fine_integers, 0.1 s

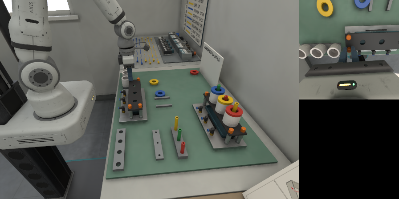R 359 171 921, 0 0 -100, 7 -100 0, 13. Base. Camera 416 -538 1302, 4 80 -59, 100 -7 -3
35945,17061,92104,-31396,-1104,-15,1270,0,0,0

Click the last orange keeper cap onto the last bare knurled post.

35949,17065,91586,-31392,-1101,-23,0,8,0,-1
